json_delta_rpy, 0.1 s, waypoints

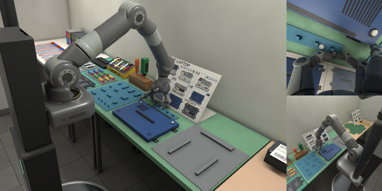R 650 44 5, -3 7 -100, -37 93 8, 7, tips 0 -17 158, 30 113 166, 0 13 160, -30 110 169. Base. Camera -224 -868 737, 56 68 -47, 79 -61 5

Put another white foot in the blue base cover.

{"arm": {"position": {"x": -3.9, "y": 3.1, "z": 14.8}, "rotation": {"roll": 0.6, "pitch": 0.0, "yaw": 0.7}, "grip": 0.00, "thumb": {"thumb_x": 0.0, "thumb_y": 4.7, "thumb_z": -2.2}, "index": {"index_x": 0.0, "index_y": -9.3, "index_z": 5.9}, "middle": {"middle_x": 0.0, "middle_y": -7.1, "middle_z": -3.2}, "ring": {"ring_x": 0.0, "ring_y": -2.1, "ring_z": 1.0}}}
